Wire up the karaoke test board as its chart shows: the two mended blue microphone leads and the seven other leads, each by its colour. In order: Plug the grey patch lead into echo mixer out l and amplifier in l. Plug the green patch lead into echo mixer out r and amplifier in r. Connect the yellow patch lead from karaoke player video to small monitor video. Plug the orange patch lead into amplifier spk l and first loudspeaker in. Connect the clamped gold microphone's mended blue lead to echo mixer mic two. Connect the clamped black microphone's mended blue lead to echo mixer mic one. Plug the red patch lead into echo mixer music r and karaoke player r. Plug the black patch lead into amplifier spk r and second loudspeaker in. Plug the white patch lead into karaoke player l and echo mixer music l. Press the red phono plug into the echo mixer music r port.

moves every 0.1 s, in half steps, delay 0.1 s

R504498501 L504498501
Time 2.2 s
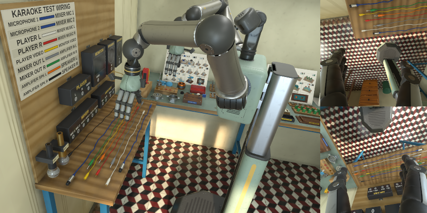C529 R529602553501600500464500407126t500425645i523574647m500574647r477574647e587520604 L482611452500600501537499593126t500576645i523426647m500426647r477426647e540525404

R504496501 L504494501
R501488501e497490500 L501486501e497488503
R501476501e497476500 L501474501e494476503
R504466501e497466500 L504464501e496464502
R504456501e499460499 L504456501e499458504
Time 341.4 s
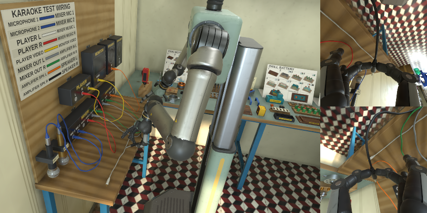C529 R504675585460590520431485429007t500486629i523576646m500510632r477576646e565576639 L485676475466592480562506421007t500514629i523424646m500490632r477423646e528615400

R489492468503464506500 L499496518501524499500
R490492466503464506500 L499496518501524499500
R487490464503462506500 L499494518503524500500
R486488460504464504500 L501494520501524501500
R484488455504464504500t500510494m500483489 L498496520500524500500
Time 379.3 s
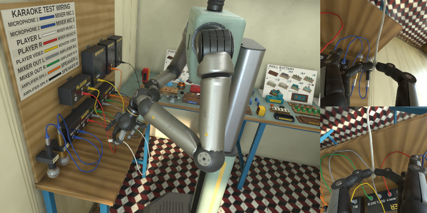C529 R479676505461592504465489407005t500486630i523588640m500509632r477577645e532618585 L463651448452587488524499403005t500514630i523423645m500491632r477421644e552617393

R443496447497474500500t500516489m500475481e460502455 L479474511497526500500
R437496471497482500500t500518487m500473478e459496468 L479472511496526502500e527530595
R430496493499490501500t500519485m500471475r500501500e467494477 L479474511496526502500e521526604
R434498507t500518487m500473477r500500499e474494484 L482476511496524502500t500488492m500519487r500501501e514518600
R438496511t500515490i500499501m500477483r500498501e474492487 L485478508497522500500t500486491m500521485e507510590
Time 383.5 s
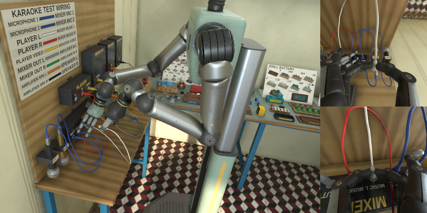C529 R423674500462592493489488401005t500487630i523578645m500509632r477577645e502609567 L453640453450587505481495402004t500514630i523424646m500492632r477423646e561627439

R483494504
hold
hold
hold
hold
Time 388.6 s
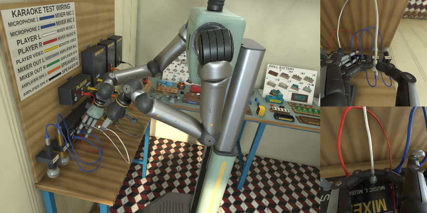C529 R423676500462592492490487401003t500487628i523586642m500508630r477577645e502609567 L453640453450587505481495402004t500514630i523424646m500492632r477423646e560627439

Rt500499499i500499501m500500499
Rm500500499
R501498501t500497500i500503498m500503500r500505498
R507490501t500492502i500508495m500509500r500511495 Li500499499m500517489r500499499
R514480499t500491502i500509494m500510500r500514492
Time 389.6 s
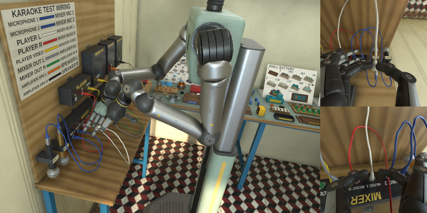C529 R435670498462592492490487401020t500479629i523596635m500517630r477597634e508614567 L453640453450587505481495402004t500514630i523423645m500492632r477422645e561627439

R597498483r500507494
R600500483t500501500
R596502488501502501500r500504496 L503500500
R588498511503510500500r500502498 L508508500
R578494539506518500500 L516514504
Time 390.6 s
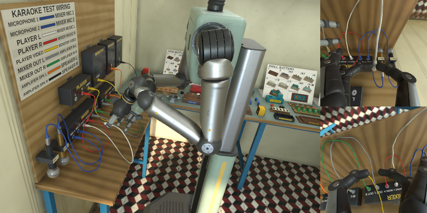C529 R476667513462592510464495407018t500481629i523602630m500517630r477603629e545625573 L457640464450586505481495402004t500514630i523423645m500492632r477422645e558627425

R525492553506520500500 L491460590t500487492m500521485
R519494539506514500500 L475464575501502499500t500490494m500517489r500501501
R514496526504510501500 L458472557501502496500
R508498512503506500500 L448484533501500493500
L441490517500500492500
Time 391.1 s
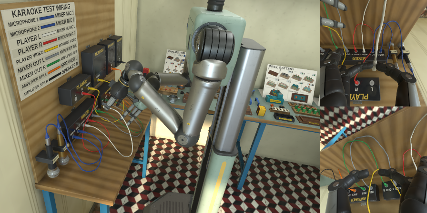C529 R481666525465591520450499413018t500481629i523602630m500517630r477603629e555624577 L450631484452588506480496402004t500514630i523423645m500492632r477423646e539627434

L438492511498500493500
L438492508500500494500t500489493m500518487r500499499
R501498499 L441492508500500494500t500490494m500517489
L448492509498500496500t500489493m500518487
L461492507498500496500m500517488
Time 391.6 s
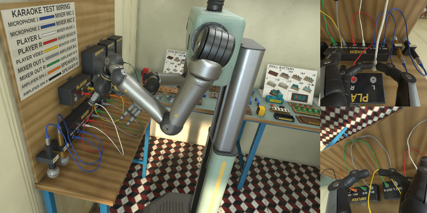C529 R481666525465592520449500414018t500481629i523602630m500517630r477603629e555624576 L433630487459591505480496402004t500514630i523423645m500492632r477423645e524623447

L473494503t500490494
L487496502
hold
hold
hold
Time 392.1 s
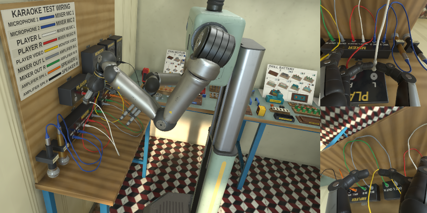C529 R481666525465592520449500414018t500481629i523602630m500517630r477603629e555624576 L427629488460592504480496402004t500514630i523423645m500492632r477422645e517621450

hold
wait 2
L493494499500500497500
L486488501498498496500
L482488502498498496500
L480490501500498497500e475488504
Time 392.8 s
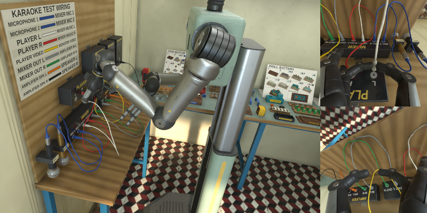C529 R481666525465592520449500414018t500481629i523602630m500517630r477603629e555624576 L426628488462592504481496402004t500514630i523423645m500492632r477422645e515620451

L483496501500500497500e480490498
L489500500
L493502499
L493500499
L494500500
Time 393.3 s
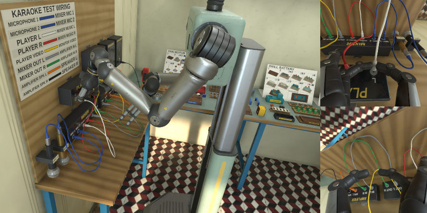C529 R481666525465592520449500414018t500481629i523602630m500517630r477603629e555624576 L421628489464593503481496402004t500514630i523423645m500492632r477422645e511617451

L497500500501502501500
L497498500501504501500
L497498500t500487492m500519487
L497498500500502500500t500486490m500522484
Lt500484489m500524481
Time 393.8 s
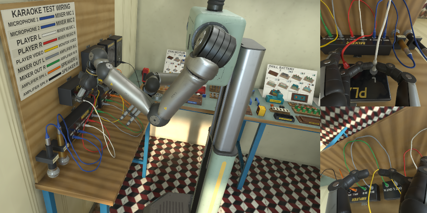C529 R481665525465592520449500414018t500481629i523602630m500517630r477603629e555624576 L420628489463593504479496402004t500514630i523423645m500492632r477422645e510617452

Lt500482488m500526479
Lt500481486m500528476
Lt500480486m500529475
L496498502500502500500
L492496503
L492496503500504500500
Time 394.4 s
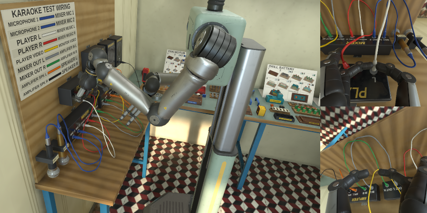C529 R481665525465592520449500414018t500481629i523602630m500517630r477603629e555624576 L420628489463593504478496403004t500514630i523423645m500491632r477422645e510617452

L492496503
L490498505501504501500
L489498503501506501500
L489496503500506500500
L487496505500504500500
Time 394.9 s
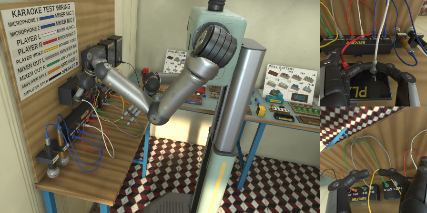C529 R481665525465592520449500414018t500481629i523602630m500517630r477603629e555624576 L419628489464593506474496403004t500514630i523422645m500491632r477422645e510616453

L486496506
L485494505
hold
hold
hold
hold
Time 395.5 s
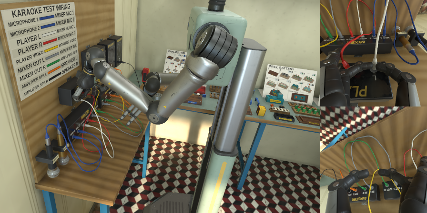C529 R481665525465591520449500414018t500481629i523602630m500517630r477603629e555624576 L418628489464593506472495404004t500514630i523422645m500491632r477422645e509616454

L493496505
L497498503
L501498501t500486489i500494497m500522482r500494497
L506498500t500496496i500484492m500506493r500489494
Lt500504499i500479487m500493498r500478487
Lt500506500m500491499r500485491
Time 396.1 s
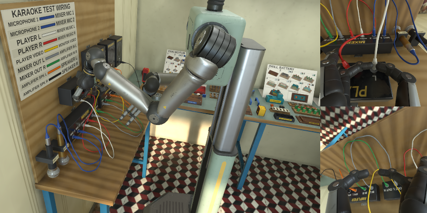C529 R481666525465592520449500414018t500481629i523602630m500517630r477603629e555624576 L418628489464593506472496404005t500514630i523416642m500491632r477418643e510616454

Lt500506500i500489492m500490500r500486490
L506498500500500500500t500503500m500495501
L507502498
L510506498
L510508498
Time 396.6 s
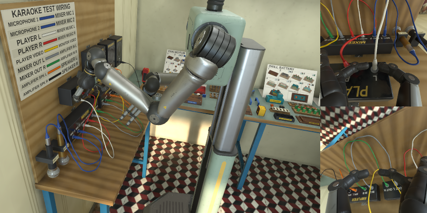C529 R481666525465592520449500414018t500481629i523602630m500517630r477603629e555624576 L419628489464593506473496404019t500519629i523398630m500482631r477398630e510617453

L510508498
hold
hold
Lt500497500m500502500
Lt500494500m500505500
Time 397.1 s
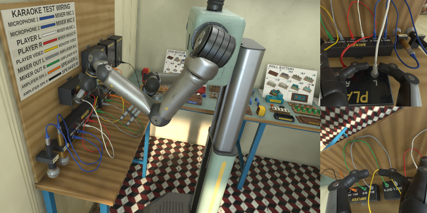C529 R481666525465592520449500414018t500481629i523602630m500517630r477603629e555624576 L420630489464593506473496404019t500519629i523398629m500482631r477397629e512618452

Lm500505500
Lm500505500
Lt500502500m500506500
Lm500505500
Lm500506499
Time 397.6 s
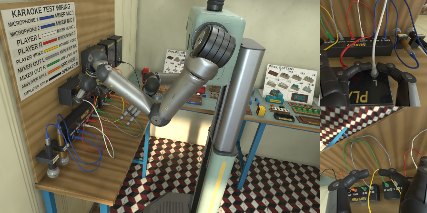C529 R481666525465592520449500414018t500481629i523602630m500517630r477603629e555624576 L420630489464593506473496404008t500515629i523398629m500489631r477397629e512618453

Lt500499499m500501499
Lt500492496i500503502m500510493r500502502
Lt500488493i500506505m500515489r500506505
Lt500491495i500506505m500512492
L500496500t500492496i500506505r500506505
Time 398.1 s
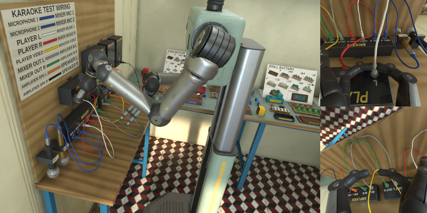C529 R481666525465592520449500414018t500481629i523602630m500517630r477603629e555624576 L420630489464593506473496404003t500514628i523402632m500493629r477401632e512618453

L497494500t500492496i500506505m500512493r500506505
L494494500t500491495i500507505m500514492r500506505
L490496502t500489494i500507504m500516490r500506504
L489496503t500487493i500507504m500519488r500504503
L486496503t500486491i500507504m500521485r500503502
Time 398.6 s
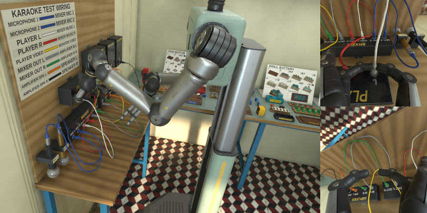C529 R481665525465592520449500414018t500481629i523602630m500517630r477603629e555624576 L420629489464593506473496404002t500513628i523412640m500493629r477410639e511617453

L483498504t500485491i500507504m500523483r500503502
L483498504t500484490i500507504m500525481r500501501
Lt500484490r500501501
L486496503t500484490
Li500502501r500500499
hold
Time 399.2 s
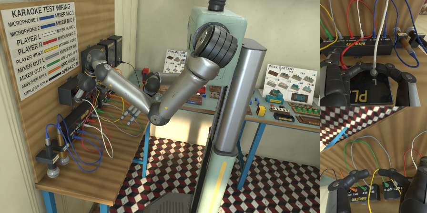C529 R481665525465591520449500414018t500481629i523602630m500517630r477603629e555624576 L419629489464593506473496404002t500512627i523420644m500493629r477412641e510617452

Lr500501500
L490498502r500506503
L494498503i500501500
L499498501t500489494i500495497m500518488r500499500
L501498501t500499499i500486492m500503497r500488492
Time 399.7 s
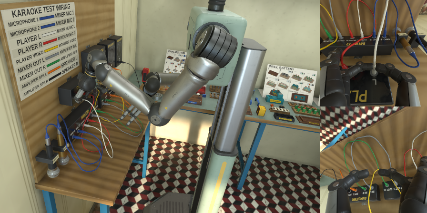C529 R481665525465592520449500414018t500481629i523602630m500517630r477603629e555624576 L419630489464593506473496404001t500512627i523421645m500493629r477417643e510617452

L503498500t500506502i500482489m500491501r500485490
Lt500507502i500484489m500489501r500488491
Lt500507502i500489491m500489502r500490492
L503496500t500504501m500495501
L510488498t500501500m500499500e500502494
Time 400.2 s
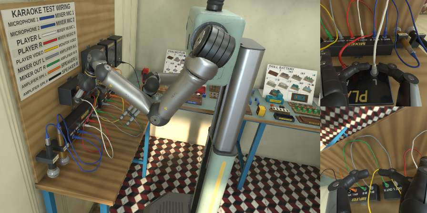C529 R481666525465592520449500414018t500481629i523602630m500517630r477603629e555624576 L419630489464593506473496404017t500518629i523401632m500483630r477401632e511617453

L518480495m500501500e505506491
L538478491500500503500e521512492
L555484491502500507500e541520488
L574504487502500510500e565530470
L590522482503500511500e583536446
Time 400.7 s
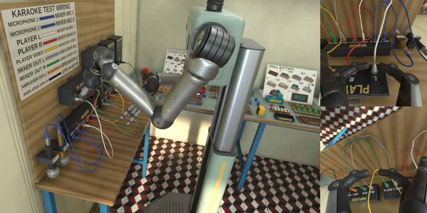C529 R481666525465592520449500414018t500481629i523602630m500517630r477603629e555624576 L426626488461592507473496404019t500519629i523398629m500482631r477398629e516620450

L594532475502498513500e590532423
L595540465503496511500e588522407
L579546450503490506500e580510408
L562554435503484500500e573500415
R500500492499496501500 L548558427503480494500e565492424
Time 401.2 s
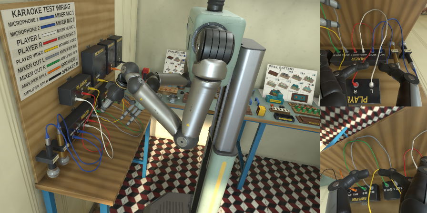C529 R481665525465592520449500414018t500481629i523602630m500517630r477603629e555625576 L450635479452587507478495403019t500519629i523398629m500482631r477398629e540627428

R499502486497490500500 L539560422503478494500e562488429
R498502476496486499500 L532560421503476494500e557484435
R496502466493482499500 L532560421503476494500e551480438
R491502456490474499500 L528560422501476496500e547476446
R487504450487470499500 L525558425501478496500e543476453
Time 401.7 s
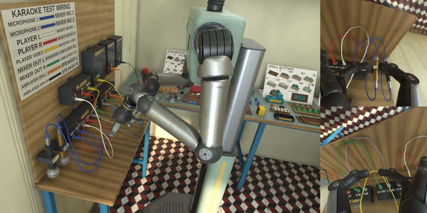C529 R480666520464592514458497409018t500481629i523602630m500517630r477603629e553625575 L461652458456590499498499400019t500519629i523398629m500482631r477398629e557623408

R481504447487468499500 L520548437501482496500
R474504449487466499500 L516540450501484496500
R459502459490472499500 L511528464501488499500
R444502478493482499500 L509518476501492499500
R438500497496492499500 L505508488
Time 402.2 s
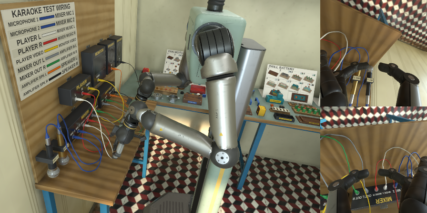C529 R472667506464593493486487402018t500481629i523602629m500517630r477603629e545625572 L465664442459591494515500401019t500519629i523398629m500482631r477398629e566618400

R437498510 L504502498
R437498513
R435496514e448490498
R437496513e445486501
R435496514e448486501
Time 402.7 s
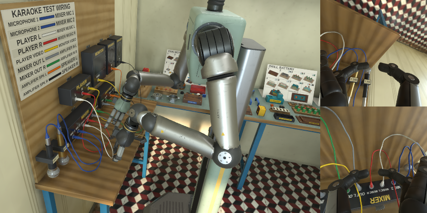C529 R454668507465593490490485402018t500481629i523602629m500517630r477603629e534624567 L466666440460591494517500401019t500519629i523398629m500482631r477398629e567618400

R435498514e449486502
R437496513
R440496512
R444496511
R456498509
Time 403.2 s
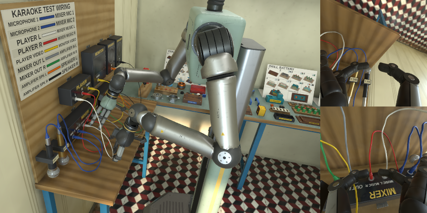C529 R436668510465593490490486402018t500481629i523602629m500517630r477603629e520620566 L466666440460591494517500401019t500519629i523398629m500482631r477398629e567618400

R469498507
R487498505
hold
R501496501
hold
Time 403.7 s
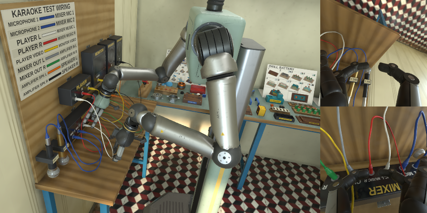C529 R429668511465593490490486402018t500481629i523602629m500517630r477603629e515617567 L466666440460591494517500401019t500519629i523398629m500482631r477398629e567618399

R501498501
hold
L501498501
R503498503
L503498503
hold
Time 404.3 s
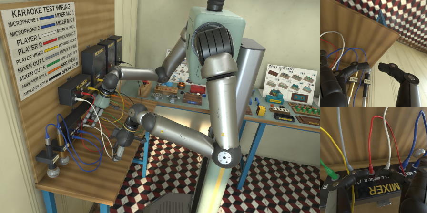C529 R429668512464593490490486402018t500481629i523602629m500517630r477603629e515617567 L466666440460591494517500401019t500519629i523398629m500482631r477398629e567618400

L501498501
hold
hold
hold
R504498501
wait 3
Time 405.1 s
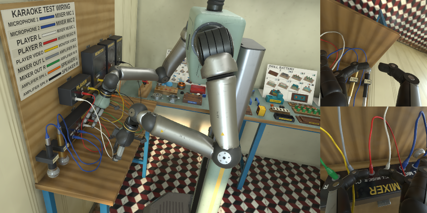C529 R429668512464593490490486402018t500481629i523602629m500517630r477603629e515617567 L466666440460591494517500401019t500519629i523398629m500482631r477398629e567618399

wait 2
R501500501
R499506501
R497510503
R497510503
R496510502
R496510502
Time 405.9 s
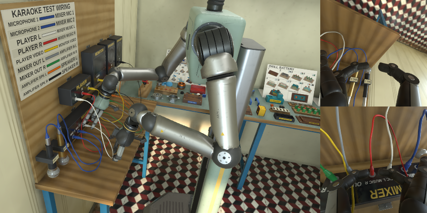C529 R428670512464593490490486402018t500481629i523602629m500517630r477603629e514617569 L466666440460591494517500401019t500519629i523398629m500482631r477398629e567618399

R499510501
R499510501
R496510502
R497512503
R497510503
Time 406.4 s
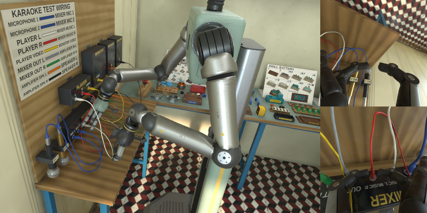C529 R426674512464593490490486402018t500481629i523602629m500517630r477603629e513616570 L466666440460591494517500401019t500519629i523398629m500482631r477398629e567618399

R496510502
R497508503
hold
Rt500499501
Rt500500501m500499501
Rt500504501m500496501
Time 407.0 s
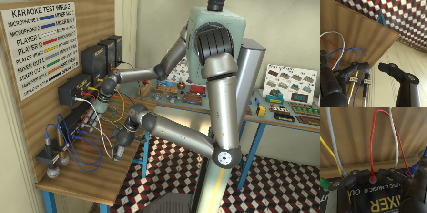C529 R426675512464593491490486402017t500482628i523602629m500517630r477603629e512615571 L466666440460591494517500401019t500519629i523398629m500482631r477398629e567618399

Rm500495500
R500502503t500504501m500495500
Rt500504500m500495500
Rt500498500m500495500
Rm500495500
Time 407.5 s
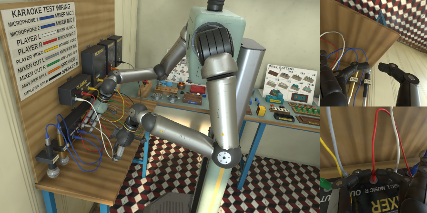C529 R425676513464593491489486402006t500487629i523602629m500511631r477603629e512615571 L466666440460591494517500401019t500519629i523398629m500482631r477398629e567618400

Rt500503498i500499501m500494496r500499501
Rt500511494i500496503m500484489r500495505
Rt500517489i500494505m500476481r500494505
Rt500518489i500494505m500475480r500494505
R499498501t500515490i500494505m500477482r500494505
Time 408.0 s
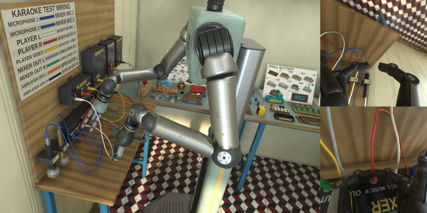C529 R425676513464593490490486402001t500489627i523598633m500507629r477598633e512615571 L466666440460591494517500401019t500519629i523398629m500482631r477398629e567618399

R497496500t500512493i500494505m500481487r500494505
R496494502t500508496i500493505m500486492r500493505
R492494503t500510495i500493504m500484490r500493505
R489496503t500512493i500496503m500481487r500496503
R487496505t500514491i500495503m500478484r500497502
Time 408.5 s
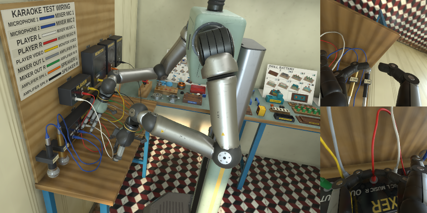C529 R425675513464593490490486402001t500489628i523588640m500508630r477590640e512615571 L466666440460591494517500401019t500519629i523398629m500482631r477398629e567618400

R486496503t500515490i500495503m500476482r500499500
R483496504t500517489i500499501m500474480
Ri500499500r500499500
R485496505t500516489r500496502
Ri500500499r500494503
